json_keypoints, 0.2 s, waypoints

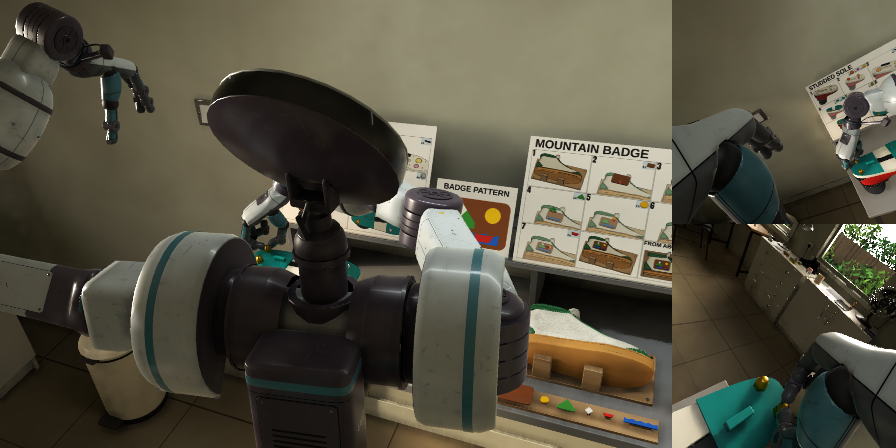R 663 374 217, 0 0 -100, -31 95 0, 0, tips 24 43 133, 27 70 136, 9 56 79. L 454 521 682, 0 0 -100, -100 0 0, 119, tips 21 14 152, 30 -130 154, 6 -130 154. Base. Camera -634 -244 1216, 79 26 -56, 24 -97 -10
{"right": {"points": [663.4, 374.4, 337.1, 666.3, 364.6, 217.1, 660.0, 383.6, 217.1], "thumb": [24.3, 42.7, 133.1], "index": [27.4, 70.5, 135.6], "middle": [9.0, 55.6, 78.9]}, "left": {"points": [454.0, 521.4, 801.5, 384.5, 521.2, 681.5, 523.5, 521.1, 681.5], "thumb": [21.4, 13.5, 151.9], "index": [29.9, -129.6, 153.6], "middle": [5.8, -130.1, 154.5]}, "base": [0.0, 0.0, 0.000]}

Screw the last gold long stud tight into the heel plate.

{"right": {"points": [663.2, 374.1, 337.0, 666.4, 363.4, 217.0, 659.5, 384.2, 217.0], "thumb": [24.3, 38.7, 133.1], "index": [28.4, 74.5, 135.6], "middle": [9.0, 54.5, 81.9]}, "left": {"points": [453.9, 521.4, 801.8, 384.4, 521.3, 681.8, 523.4, 521.2, 681.8]}}
